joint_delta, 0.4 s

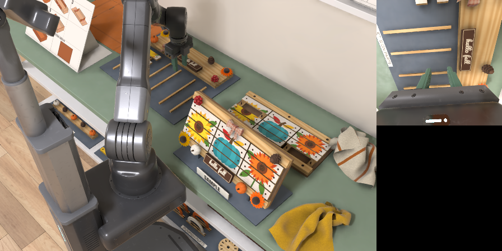R joints -46 54 74 -1 53 129, 509 365 87, 1 -1 -100, 99 12 0, 40. Torso joints 494. Base. Camera -300 -776 1229, 40 55 -73, 79 -61 -2

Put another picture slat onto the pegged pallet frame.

R420550389501562582500
